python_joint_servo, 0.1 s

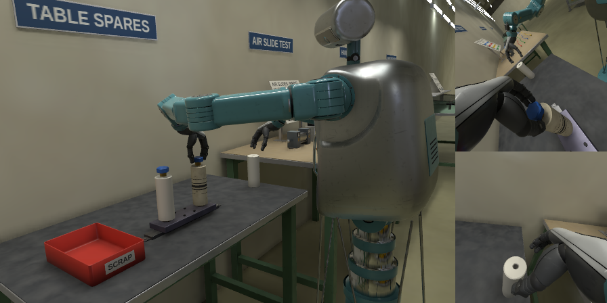R joints 51 50 -42 108 -144 72 -98, 587 -258 187, 22 38 -90, 87 -49 0, 80, tips 15 -1 124, 21 94 125, 4 94 125. L joints 93 35 -83 66 116 -71 -61, 577 164 217, 0 0 -100, -6 100 0, 44, tips 15 -17 124, 21 -76 125, 4 -76 125. Torso joints 290. Camera -267 1068 472, 60 -77 -19, -79 -61 -5
right.servo_j([0.898, 0.866, -0.739, 1.886, -2.515, 1.264, -1.717])
right.gripper.move(0.080)
right.move_thumb(0.015, -0.001, 0.124)
right.move_index(0.021, 0.094, 0.125)
right.move_middle(0.004, 0.094, 0.125)
left.servo_j([1.616, 0.608, -1.454, 1.159, 2.029, -1.243, -1.056])
left.gripper.move(0.044)
left.move_thumb(0.015, -0.017, 0.124)
left.move_index(0.021, -0.076, 0.125)
left.move_middle(0.004, -0.076, 0.125)
torso.move(0.290)

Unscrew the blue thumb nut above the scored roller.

right.servo_j([0.898, 0.866, -0.738, 1.887, -2.514, 1.265, -1.717])
right.move_thumb(0.015, 0.000, 0.125)
left.servo_j([1.623, 0.413, -1.416, 0.811, 2.071, -1.564, -1.510])
left.gripper.move(0.035)
left.move_thumb(0.015, -0.021, 0.124)
left.move_index(0.021, -0.072, 0.125)
left.move_middle(0.004, -0.072, 0.125)
